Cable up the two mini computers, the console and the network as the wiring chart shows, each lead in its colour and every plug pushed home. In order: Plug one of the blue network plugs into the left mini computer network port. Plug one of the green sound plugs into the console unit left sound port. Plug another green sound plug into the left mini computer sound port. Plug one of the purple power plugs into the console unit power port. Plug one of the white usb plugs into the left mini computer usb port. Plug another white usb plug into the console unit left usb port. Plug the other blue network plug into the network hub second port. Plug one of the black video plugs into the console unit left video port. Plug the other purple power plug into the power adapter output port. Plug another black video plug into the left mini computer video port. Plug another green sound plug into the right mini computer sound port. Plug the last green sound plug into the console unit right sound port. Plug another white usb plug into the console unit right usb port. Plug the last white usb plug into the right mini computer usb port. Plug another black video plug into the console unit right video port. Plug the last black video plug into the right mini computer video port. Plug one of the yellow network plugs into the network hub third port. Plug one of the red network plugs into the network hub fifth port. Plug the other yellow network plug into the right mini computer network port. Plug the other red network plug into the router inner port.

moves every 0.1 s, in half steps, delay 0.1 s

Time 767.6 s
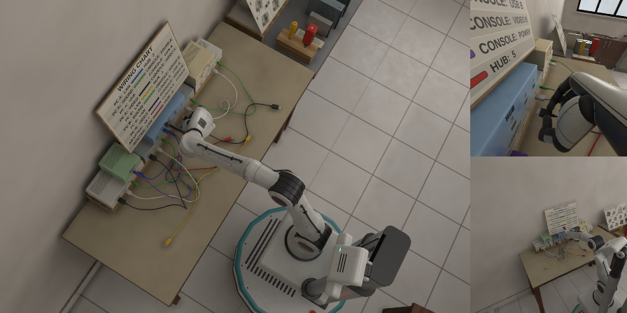C571 R477981454465589530559495581005t524547654i525583657m510564588r485561579l468560572e566890355

R493496504
Rt500507498i501493497
hold
hold
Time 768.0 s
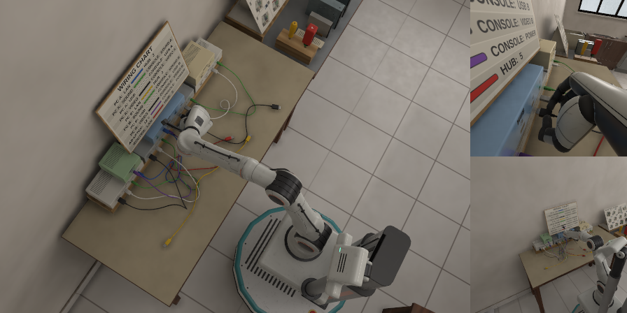C571 R474980455465589530558495581005t525547654i526582657m510564589r485561579l468560572e565892356

hold
R501500499
R500502500
R497500503
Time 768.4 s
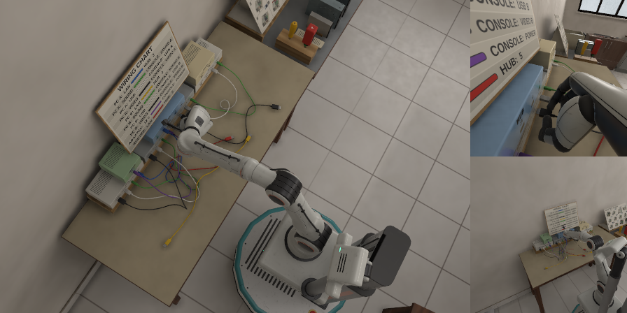C571 R474981455465589530558495581005t524547655i525583657m510564589r485561579l468560572e565891356

R496498504
R496498504
R496500504t501507497i501492496
Rt502509496i502490495
